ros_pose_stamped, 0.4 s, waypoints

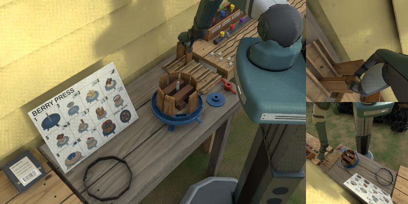R 256 -609 123, -28 -31 -91, 74 -68 0, 0, tips 15 36 125, 16 56 126, 6 44 72. Base. Camera 368 760 1153, 4 -68 -73, -100 -5 -1
pose: {position: {x: 0.2557, y: -0.6093, z: 0.1229}, orientation: {x: 0.894, y: 0.394, z: -0.195, w: 0.087}}
gripper: {position: 0.0000}
thumb: {thumb_x: 0.0154, thumb_y: 0.0362, thumb_z: 0.1246}
index: {index_x: 0.0164, index_y: 0.0564, index_z: 0.1259}
middle: {middle_x: 0.0065, middle_y: 0.0440, middle_z: 0.0721}
base: {forward: 0.0000, left: 0.0000, turn_left: 0.000}

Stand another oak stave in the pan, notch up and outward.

pose: {position: {x: 0.2578, y: -0.6058, z: 0.1622}, orientation: {x: 0.893, y: 0.396, z: -0.193, w: 0.088}}
thumb: {thumb_x: 0.0152, thumb_y: 0.0430, thumb_z: 0.1228}
index: {index_x: 0.0173, index_y: 0.0504, index_z: 0.1249}
middle: {middle_x: 0.0065, middle_y: 0.0440, middle_z: 0.0691}
base: {forward: -0.0008, left: 0.0000, turn_left: -0.001}
